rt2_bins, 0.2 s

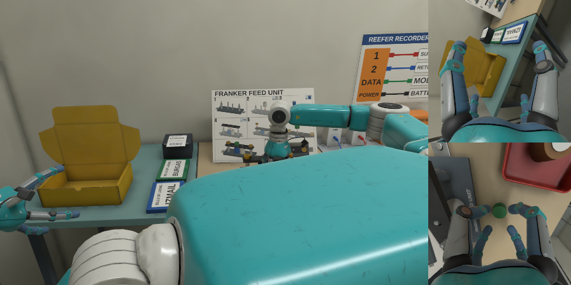R 509 -210 48, 0 0 -100, -48 88 0, 44, tips 0 -29 123, 28 0 123, 0 29 123, -29 0 123. L 373 426 182, 69 -62 -37, -71 -68 -19, 126, tips 0 73 123, 73 0 123, 0 -73 123, -73 0 123. Base. Camera -232 238 532, 88 -27 -40, -31 -95 -3

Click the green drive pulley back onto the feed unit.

0 127 128 117 128 128 128 165 128 128 128 128 128 128 128 128 128 128 128 128 128 128 128 128 128 128 0 128 128 128 128 128 128 128 128 128 128 128 128 128 128 128
